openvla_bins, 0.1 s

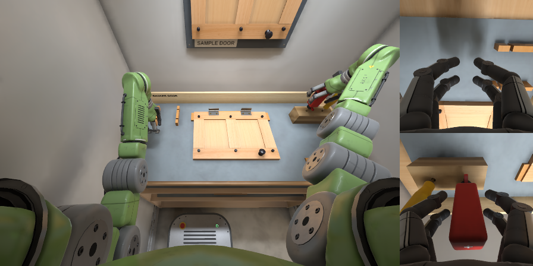R 582 -172 728, -1 28 96, -100 2 -1, 62, tips 18 -39 147, 18 39 147, -18 39 146, -18 -39 147. L -220 -30 726, 0 56 83, 0 -83 56, 22, tips 19 19 146, 18 -19 147, -18 -20 147, -18 20 146. Base. Head 0 56. Camera 689, 0 -56 -83

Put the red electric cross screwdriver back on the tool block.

128 125 115 128 128 128 127 128 128 128 128 128 128 128 128 128 128 128 128 128 128 128 128 128 128 46 128 128 128 128 128 128 128 128 128 128 128 128 128 128 128 128 128
